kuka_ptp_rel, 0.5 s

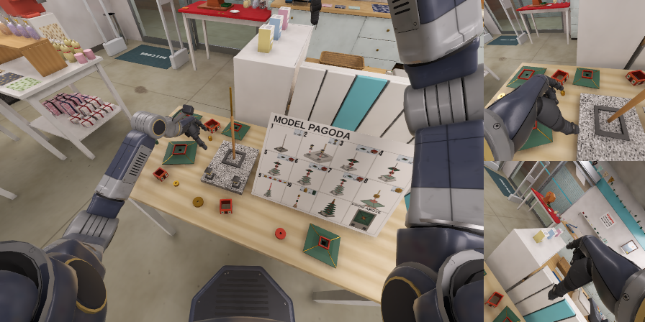R joints 19 106 -43 71 40 -95 25, 626 -137 513, 42 -15 -89, 91 11 41, 72, tips 15 -12 123, 16 105 124, 6 44 75, -10 40 66, -22 39 60. L joints 43 48 -56 88 46 -66 40, 605 156 107, 7 -51 -86, -99 -14 0, 60, tips 15 5 124, 15 -98 126, 6 -43 74, -10 -40 66, -21 -39 59. Torso joints 480. Base. Camera 109 2 594, 61 1 -79, 1 -100 0

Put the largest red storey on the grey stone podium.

L: PTP_REL {A1 -13.93, A2 6.74, A3 2.87, A4 -13.78, A5 -18.05, A6 1.38, A7 25.23}
